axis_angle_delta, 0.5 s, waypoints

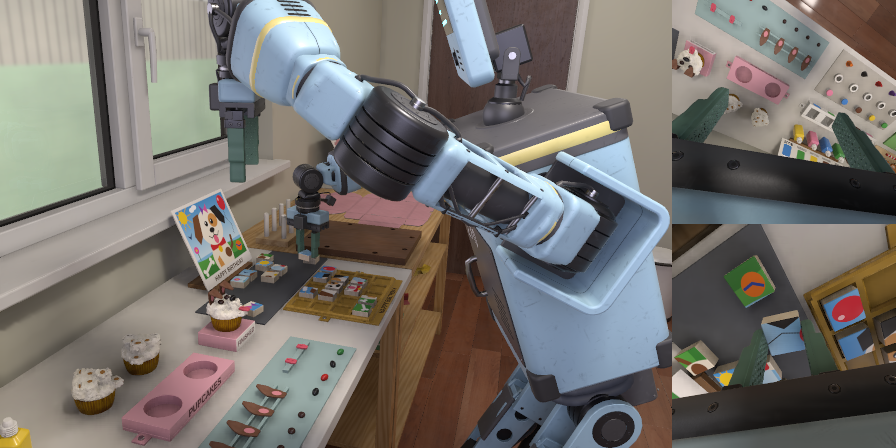R 453 -485 53, -1 -1 -100, -84 54 0, 36. L 504 203 437, 0 0 -100, 0 100 0, 110. Base. Camera 365 1017 605, 1 -95 -30, -100 -1 2

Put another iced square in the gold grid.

right position: -3.8 1.8 0.1; rotation: 0.00 -0.01 -1.00 58.0; gripper: 3.5
left position: 0.0 0.0 0.0
